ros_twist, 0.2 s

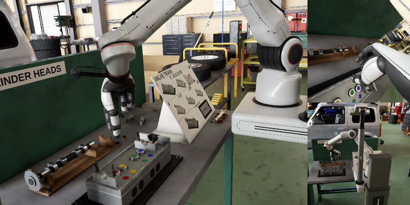R 505 409 148, -4 4 -100, 67 -74 -6, 56, tips 21 28 177, 34 105 178, 9 105 178, -14 57 94, -31 55 85. Base. Camera -13 1051 476, 47 -83 -29, -88 -48 -6

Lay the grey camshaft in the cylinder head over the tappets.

twist: {linear: {x: 0.203, y: 0.156, z: -0.024}, angular: {x: -0.03, y: -0.03, z: 1.03}}
gripper: {position: 0.055}
thumb: {thumb_x: 0.000, thumb_y: 0.000, thumb_z: 0.000}
index: {index_x: 0.000, index_y: 0.000, index_z: 0.000}
middle: {middle_x: 0.000, middle_y: 0.000, middle_z: 0.000}
ring: {ring_x: 0.000, ring_y: 0.000, ring_z: 0.000}
little: {little_x: 0.000, little_y: 0.000, little_z: 0.000}
cmd_vel: {linear: {x: 0.000, y: 0.000}, angular: {z: 0.00}}
